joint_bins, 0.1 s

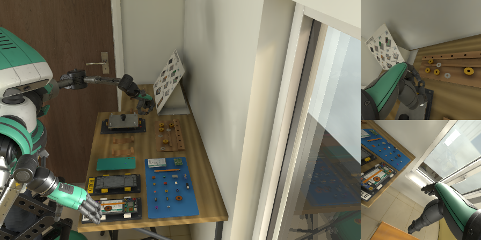R joints -4 46 60 135 72 -110 5, 322 -435 1028, 0 0 -100, 100 0 0, 96, tips 15 -12 123, 21 106 124, 4 106 125, -13 107 122, -28 104 102. L joints 82 62 -66 109 48 -94 79, 555 312 966, 1 0 -100, -78 -63 -1, 8, tips 17 -30 107, 18 -63 108, 6 -44 67, -10 -42 60, -22 -41 54. Torso joints 219. Base. Camera 507 -1190 1761, 13 87 -48, 99 -13 3

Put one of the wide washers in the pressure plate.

128 128 128 128 128 128 128 255 128 128 128 128 128 128 128 128 128 128 128 128 128 128 128 122 141 129 140 129 132 133 0 128 128 128 128 128 128 128 128 127 128 128 128 128 128 128 128 128 128 128
